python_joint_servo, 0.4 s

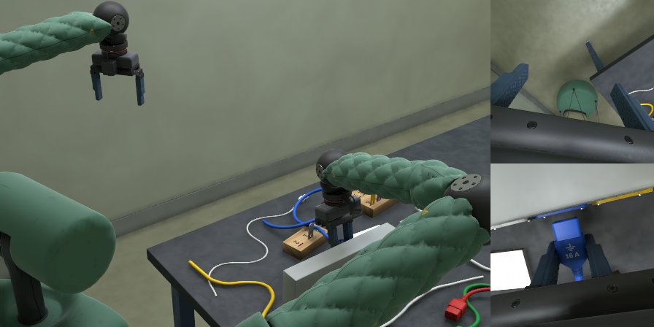R joints -56 134 46 101 -71 81 -9, 767 -352 59, -14 -16 -98, -79 61 1, 33. L joints 125 38 -111 79 -64 97 -142, 865 267 344, 0 0 -100, 0 -100 0, 110. Torso joints 533. Camera -534 -517 1013, 83 26 -48, 30 -96 -1
right.servo_j([-0.978, 2.344, 0.811, 1.762, -1.244, 1.422, -0.159])
right.gripper.move(0.033)
left.servo_j([2.187, 0.660, -1.930, 1.387, -1.117, 1.692, -2.473])
left.gripper.move(0.110)
torso.move(0.533)

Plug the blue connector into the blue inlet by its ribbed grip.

right.servo_j([-0.975, 2.313, 0.817, 1.782, -1.265, 1.434, -0.159])
right.gripper.move(0.024)
left.servo_j([2.187, 0.661, -1.930, 1.388, -1.117, 1.692, -2.473])
